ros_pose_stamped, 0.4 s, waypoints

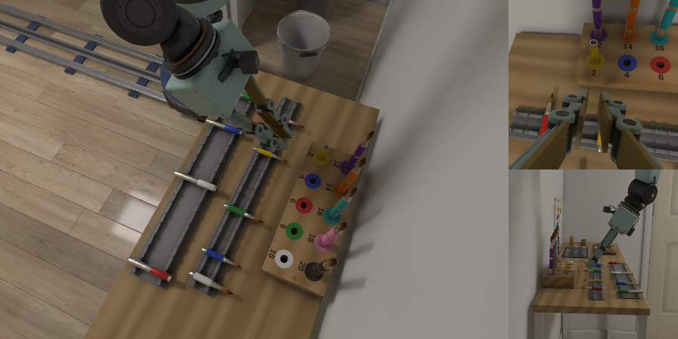R 584 526 893, -11 55 -83, 99 -3 -15, 16. Camera 882 595 1427, -36 -15 -92, -37 93 -1
pose: {position: {x: 0.5838, y: 0.5259, z: 0.8931}, orientation: {x: -0.699, y: -0.651, z: -0.155, w: 0.251}}
gripper: {position: 0.0156}

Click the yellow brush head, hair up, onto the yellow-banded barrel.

pose: {position: {x: 0.5934, y: 0.5094, z: 0.8922}, orientation: {x: -0.718, y: -0.679, z: -0.060, w: 0.144}}
